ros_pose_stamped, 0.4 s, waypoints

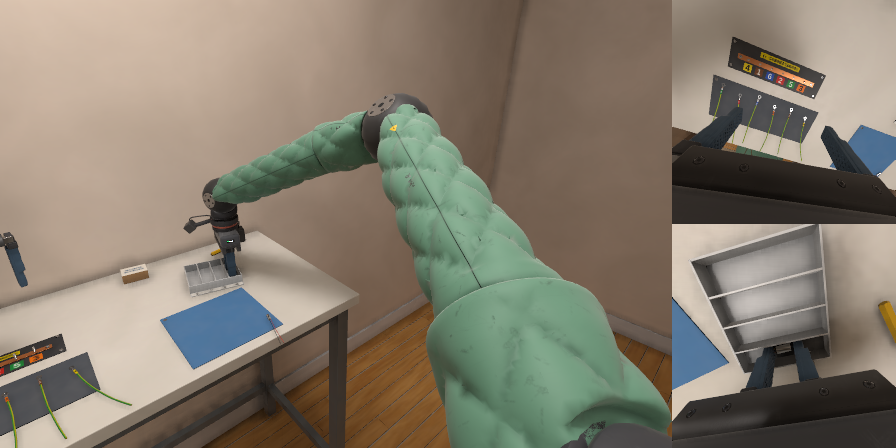R 913 -542 15, 0 -1 -100, 93 -37 0, 27. L 899 -68 179, 0 0 -100, 0 -100 0, 110. Camera 126 -74 526, 60 -69 -40, -75 -66 1
right_pose: {position: {x: 0.9132, y: -0.5418, z: 0.0152}, orientation: {x: 0.829, y: 0.560, z: -0.001, w: 0.003}}
right_gripper: {position: 0.0268}
left_pose: {position: {x: 0.8993, y: -0.0682, z: 0.1793}, orientation: {x: -1.000, y: 0.000, z: 0.001, w: 0.001}}
left_gripper: {position: 0.1100}

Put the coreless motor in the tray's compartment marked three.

right_pose: {position: {x: 0.9132, y: -0.5423, z: 0.0209}, orientation: {x: 0.829, y: 0.560, z: -0.001, w: 0.002}}
right_gripper: {position: 0.0418}
left_pose: {position: {x: 0.8996, y: -0.0684, z: 0.1790}, orientation: {x: -1.000, y: 0.000, z: 0.000, w: 0.001}}
